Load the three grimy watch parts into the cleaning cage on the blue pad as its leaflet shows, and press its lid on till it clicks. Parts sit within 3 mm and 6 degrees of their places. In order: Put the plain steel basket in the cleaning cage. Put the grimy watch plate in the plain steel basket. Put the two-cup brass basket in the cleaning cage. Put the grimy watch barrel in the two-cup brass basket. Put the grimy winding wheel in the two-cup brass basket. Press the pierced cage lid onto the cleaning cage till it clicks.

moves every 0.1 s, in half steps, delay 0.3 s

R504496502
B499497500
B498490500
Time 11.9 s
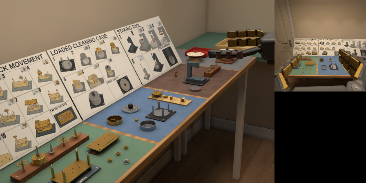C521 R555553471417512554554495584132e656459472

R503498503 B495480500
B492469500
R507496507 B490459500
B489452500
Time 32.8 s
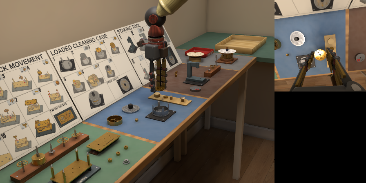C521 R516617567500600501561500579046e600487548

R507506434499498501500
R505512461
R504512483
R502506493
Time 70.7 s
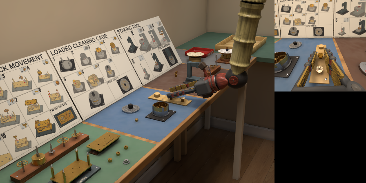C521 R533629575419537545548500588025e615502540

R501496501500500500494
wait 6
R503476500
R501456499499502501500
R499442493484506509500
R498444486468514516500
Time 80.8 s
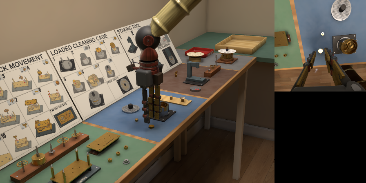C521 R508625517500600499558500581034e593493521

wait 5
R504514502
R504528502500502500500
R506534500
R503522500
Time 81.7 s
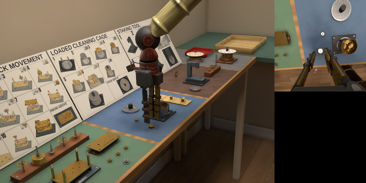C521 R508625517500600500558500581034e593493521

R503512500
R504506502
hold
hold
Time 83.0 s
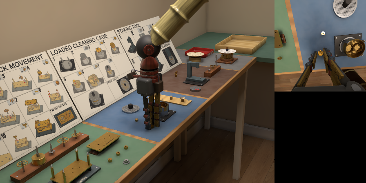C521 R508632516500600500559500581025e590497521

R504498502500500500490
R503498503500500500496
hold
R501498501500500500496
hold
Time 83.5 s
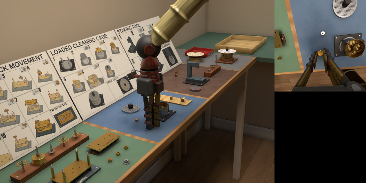C521 R508632517500600500559500581020e590497521

hold
hold
hold
hold
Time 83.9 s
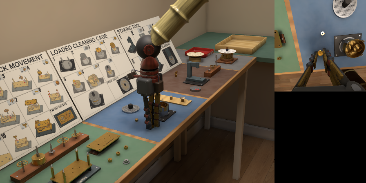C521 R508632517500600500559500581020e590497521

hold
R504480504
R507460510
R509432519
R514420530
R522428551
R529450568
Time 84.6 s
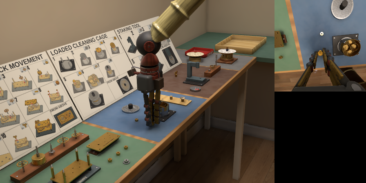C521 R509628518500600500559500581020e592495521

R533476578500498500500
R529494574
R522508553
R514512530
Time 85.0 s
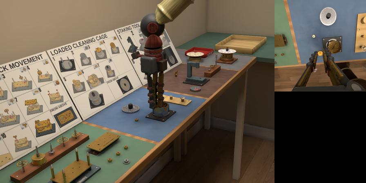C521 R513616528500600500559501581020e598486526

R509512513
R507506507
hold
hold
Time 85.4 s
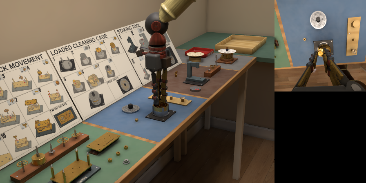C521 R516618538500600499558501581020e600484532

hold
hold
hold
hold
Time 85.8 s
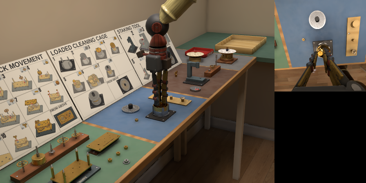C521 R517619539500600500558500581020e600484532

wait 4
R501500501
R501502501
R501506501
R501504501
R503504500
R503500500500500500510
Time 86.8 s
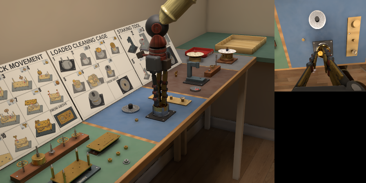C521 R516620539500600500558500581020e599485532

R504500502500500500507
hold
hold
hold
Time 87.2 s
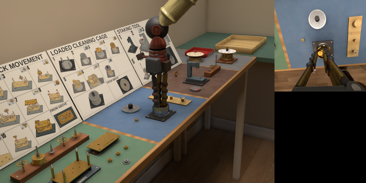C521 R516621538500600500558500581020e599486532

hold
hold
R503496500
hold
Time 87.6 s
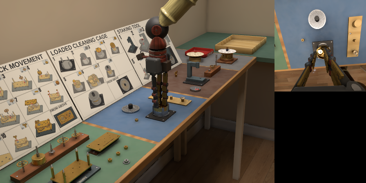C521 R516621539500600500558500581027e598486532

hold
R503494500
R503492500
R503488500
R504486504
R516474518
R534466537500500500507
R554470559
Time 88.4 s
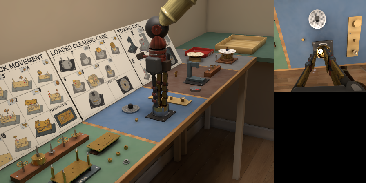C521 R516621538500600500558500581027e599485532

R569486575
R577498584500502500500
R575500583
R571502578
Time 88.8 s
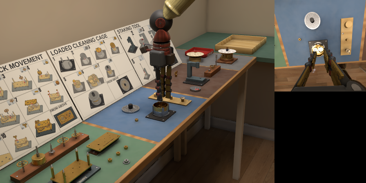C521 R522615545499600500558500581027e604480535

R566510570
R547518549
R528520528
R512516513
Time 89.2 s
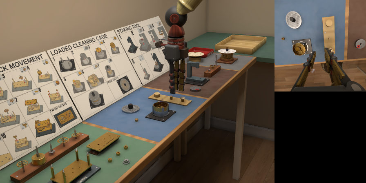C521 R536616561499600500559501581034e611474544

R508508506
hold
hold
hold
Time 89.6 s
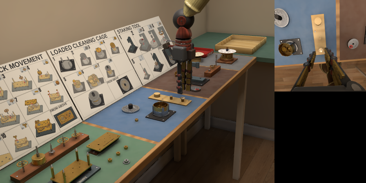C521 R543620569499600500559501581034e612474548

hold
R501498501
hold
hold
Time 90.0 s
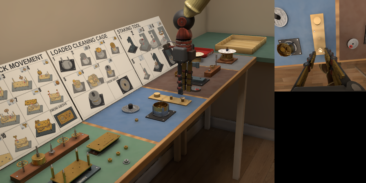C521 R543620569500600500559500581034e612474548

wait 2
R501512501
R500528503499502499500
R500532503
R498522504
R501512501
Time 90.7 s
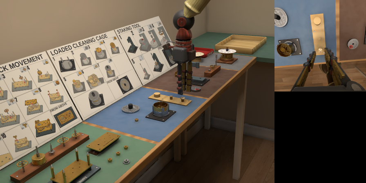C521 R543621569499600500559500581034e612475548

R506508500
hold
hold
R501496501501500501482
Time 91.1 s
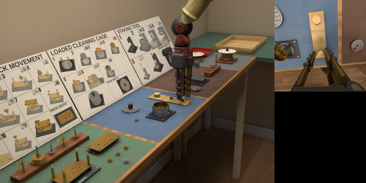C521 R542627569501600500560500580034e609479549

hold
R501496501500500500500
hold
hold
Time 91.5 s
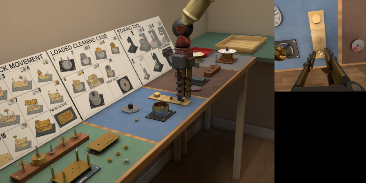C521 R543628569500600500560500580034e608479549

R503498500
hold
R503498500500500500495
hold
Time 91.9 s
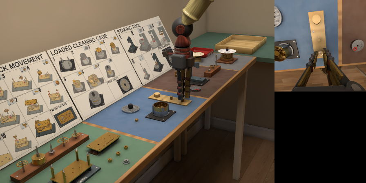C521 R542628569500600500560500580020e608479549

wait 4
R500476497
R493454490
R474434472
R458438451500498500500
R439456433
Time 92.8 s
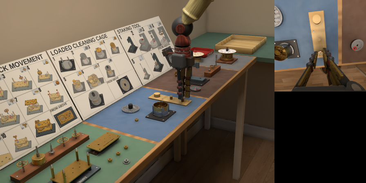C521 R542625569500600500560500580020e609479549

R431482425
R430498423
R437502431
R457506450
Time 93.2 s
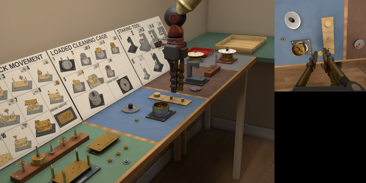C521 R533615558501600500559499581020e610475543

R479512471
R492510488
R496506496
hold
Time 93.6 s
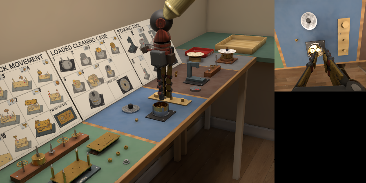C521 R522617546501600501559499581020e603481536

hold
hold
hold
hold
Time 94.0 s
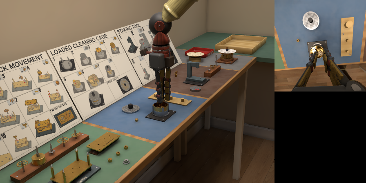C521 R520619544500600500559500581020e601483535

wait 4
R501500501
R503502503
R503504503
R503504503
R503504500
R503502500499498501510
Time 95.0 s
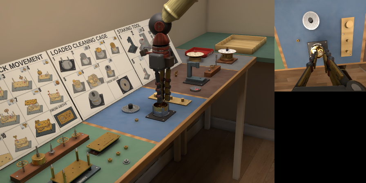C521 R520619544500600500559500581020e601483535

R503500500499498501507
hold
hold
hold
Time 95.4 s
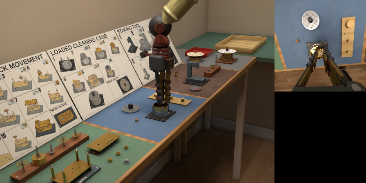C521 R520621544500600500559500581020e600484535

hold
hold
hold
R503494500
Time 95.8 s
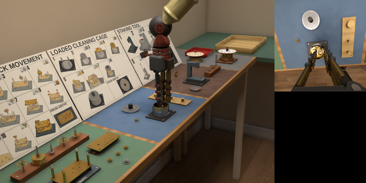C521 R520621544500600499558500581027e600484535

R503490500
R503488500
R501486501501500501507
R493476507505500506500
R480468510511500512500
R467472514516502521500
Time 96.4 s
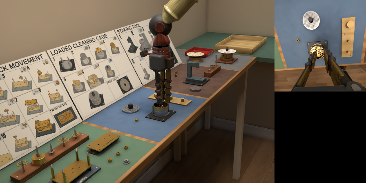C521 R520620544500600500558500581027e601484535

R461486517520502528500
R457496518524500532500
R457496518525500534500
R457496518525500534500
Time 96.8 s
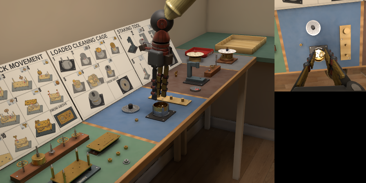C521 R515616546490599508559500581034e603481534

R458494516525500534500
R458494516525500534500
R460496515525502534500
R460500515524502532500
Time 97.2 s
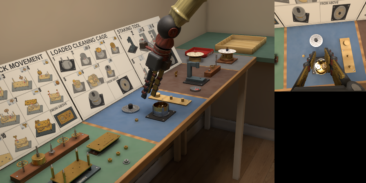C521 R507615549471593522559499581034e604479530

R463508512521500529500
R468516513513500520500
R474522510
R484518509
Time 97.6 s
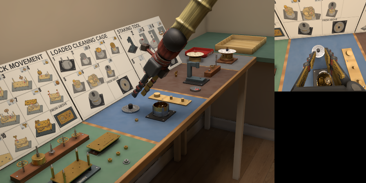C521 R497616553450578538560499580034e603483526

R493510507
R500500503
hold
hold
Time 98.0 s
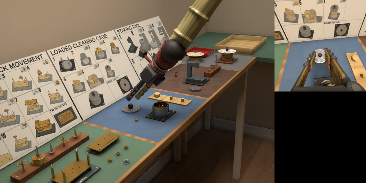C521 R492620554446574541560500580034e600491526

hold
hold
hold
hold
hold
